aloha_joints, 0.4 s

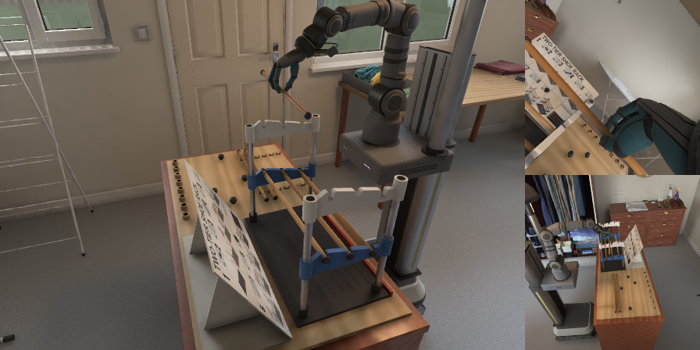R joints 4 -6 19 99 -13 42 20, 501 106 421, 17 0 -99, 99 2 17, 7, tips 13 30 103, 19 50 104, 3 49 102. Torso joints 588. Base. Camera 835 987 704, -25 -82 -51, -95 30 -2
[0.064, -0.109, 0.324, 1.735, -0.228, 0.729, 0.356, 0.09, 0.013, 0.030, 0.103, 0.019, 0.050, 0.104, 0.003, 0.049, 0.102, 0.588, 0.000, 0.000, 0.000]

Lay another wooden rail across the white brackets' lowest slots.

[-0.098, 0.061, 0.559, 1.597, -0.629, 0.879, 0.876, 0.00, 0.014, 0.041, 0.099, 0.018, 0.045, 0.102, 0.004, 0.045, 0.101, 0.588, 0.000, 0.000, 0.000]
